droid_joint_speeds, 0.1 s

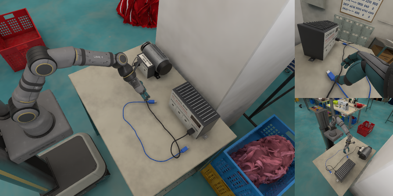R joints 6 29 -1 91 -53 52 138, 568 -180 90, 45 -12 -89, -25 -97 0, 33, tips 13 17 104, 18 63 105, 3 64 105. Torso joints 494. Base. Camera 227 -634 925, 33 43 -84, 82 -57 3

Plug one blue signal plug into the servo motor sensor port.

[-0.03, 0.53, 0.01, -0.74, 0.37, 0.72, -0.02, 0.54, 0.000, 0.000, 0.000, 0.000, 0.000, 0.000, 0.000, 0.000, 0.000, 0.000, 0.000, 0.000, 0.00]
